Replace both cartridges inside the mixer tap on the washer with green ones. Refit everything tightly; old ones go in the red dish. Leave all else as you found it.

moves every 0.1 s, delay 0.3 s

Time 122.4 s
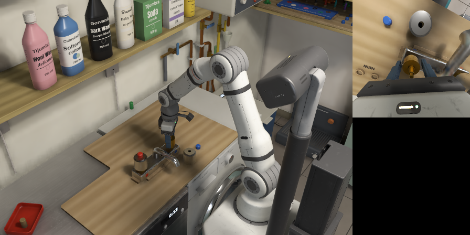C538 R496769558500600500478500402054e544647509

R500468500
R502470499500492500515
R504476497500474500500
R510483494500457500500
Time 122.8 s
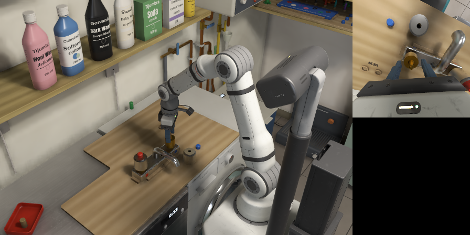C538 R496760558500600500478500403054e548645505

R517489490500449500500
R524493486500448500500
R527498484499448500500
R527505484499448500500
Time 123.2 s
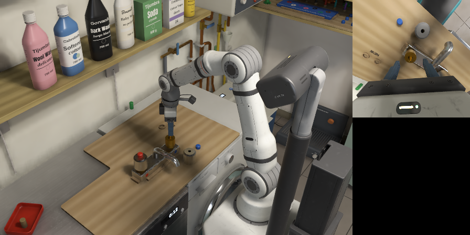C538 R498750556500600500509500400067e553642500

R525513485499448500500
R521519487500448500500
R517524490500447500500
R512527493500447500500
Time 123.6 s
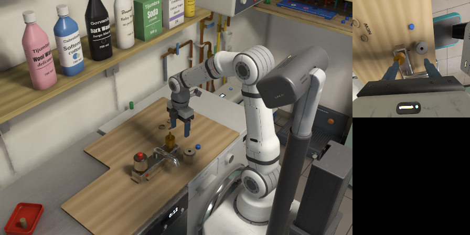C538 R508749551500600500573500432069e561639494

R508528495500448500500
R504524497500448500500
R502519498499448500500
R501513500499455500500
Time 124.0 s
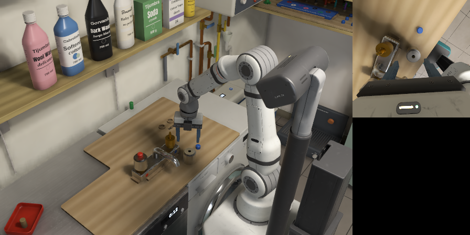C538 R515758546500600500600500499069e562639494

R501507500500474500500
hold
hold
R499499500500500500500
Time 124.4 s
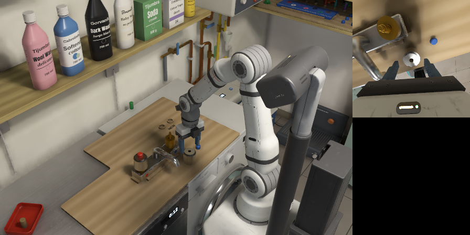C538 R516767545500600500578500563069e558640498

hold
R500500500
R500506500
R500513500
